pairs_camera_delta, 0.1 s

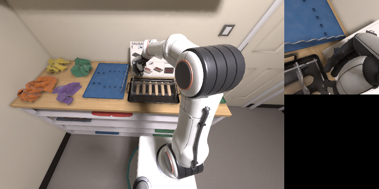R -19 -171 826, 9 63 77, -54 -62 57, 17, tips 22 47 177, 34 85 178, 9 86 178, -14 57 94, -30 55 85. Base. Head 3 53. Camera 1535, 0 -60 -80

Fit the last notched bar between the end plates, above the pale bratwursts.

position x=-26 y=-10 z=+8 rotation rx=-1.1 ry=-4.7 rz=-7.1 thumb thumb_x=+0 thumb_y=+0 thumb_z=+0 index index_x=+0 index_y=+0 index_z=+0 middle middle_x=+0 middle_y=-1 middle_z=+0 ring ring_x=+0 ring_y=+0 ring_z=+0 little little_x=+1 little_y=+0 little_z=-1 | base forward=+0 left=+0 turn_left=+0.0
